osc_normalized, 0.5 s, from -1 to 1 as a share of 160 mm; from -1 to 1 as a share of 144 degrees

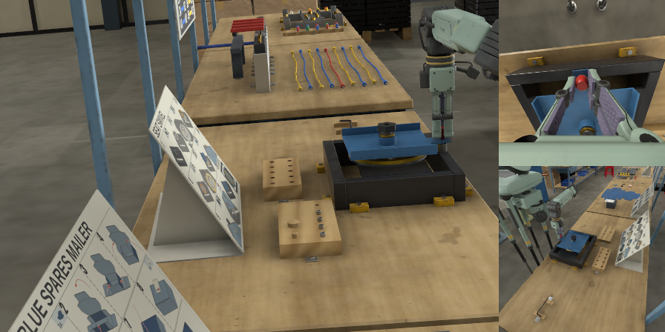R 474 -91 119, -1 0 -100, 11 99 0, 20. Base. Camera 856 1699 614, 4 -96 -29, -100 -1 -9

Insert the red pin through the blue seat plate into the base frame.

[0.000, 0.000, -0.028, 0.000, 0.000, 0.000, 1.00, 0.000, 0.000, 0.000]
